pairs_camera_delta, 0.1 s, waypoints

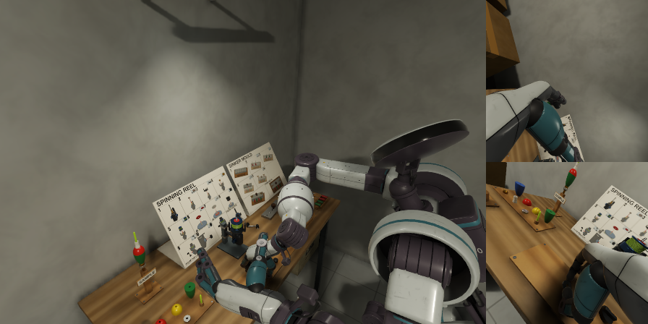R 56 440 988, 0 90 43, -94 -14 30, 7, tips 24 37 133, 27 75 135, 9 55 81. L -22 193 566, -14 -51 85, 96 -28 -1, 119, tips 21 14 152, 30 -130 154, 6 -130 154. Base. Camera 817, -3 -91 -41

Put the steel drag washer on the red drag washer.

R: position x=+0 y=-3 z=-1 rotation rx=+0.1 ry=-0.2 rz=+0.3 grip=-5 thumb thumb_x=+0 thumb_y=+3 thumb_z=-1 index index_x=+1 index_y=-4 index_z=-1 middle middle_x=+0 middle_y=+0 middle_z=+0 | L: position x=+0 y=+0 z=+0 rotation rx=+0.1 ry=-0.3 rz=+0.6 thumb thumb_x=+0 thumb_y=+0 thumb_z=+0 index index_x=+0 index_y=+0 index_z=+0 middle middle_x=+0 middle_y=+0 middle_z=+0 | base forward=+0 left=+0 turn_left=+0.0
